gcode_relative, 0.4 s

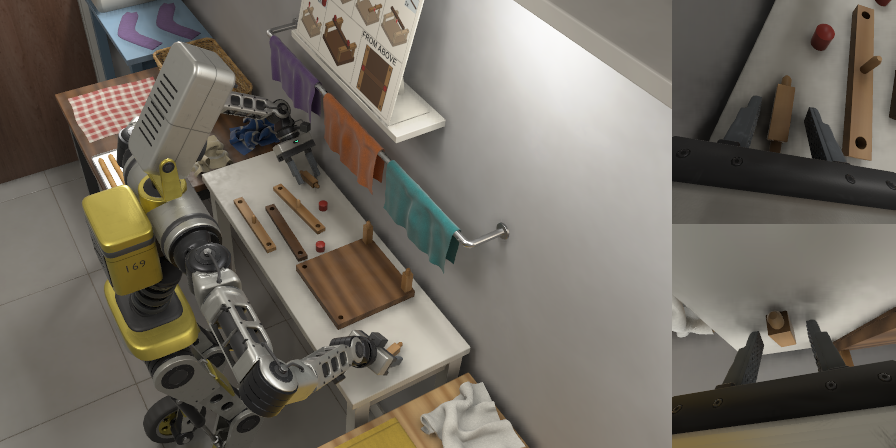R 399 -384 19, 68 19 -71, -27 96 0, 50. L 530 265 20, 10 -70 -71, -99 -15 0, 50. Base. Camera -246 -1232 1485, 36 61 -70, 87 -49 1

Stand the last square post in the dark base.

T1 G91 G1 X0.0 Y0.0 Z0.0 A0.0 B0.0 C0.0 S9.9
T2 G91 G1 X0.0 Y-0.2 Z-0.4 A0.0 B0.0 C0.0 S9.9
